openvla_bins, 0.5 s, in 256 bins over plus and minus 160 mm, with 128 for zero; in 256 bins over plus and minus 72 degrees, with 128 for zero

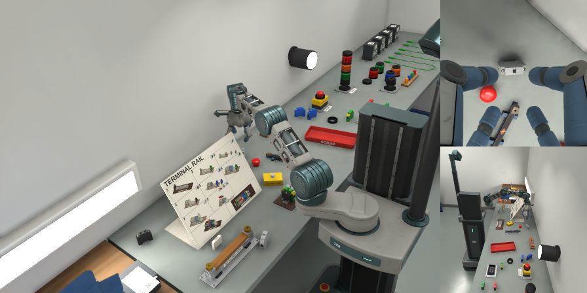R 94 -55 1954, 10 68 73, 76 -52 38, 58, tips 0 -39 158, 39 0 158, 0 38 157, -38 0 158. Base. Camera 2015, -9 -82 -56

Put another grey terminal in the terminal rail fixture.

130 138 137 128 129 127 92 128 128 128 128 128 128 128 128 128 128 128 128 128 128 128
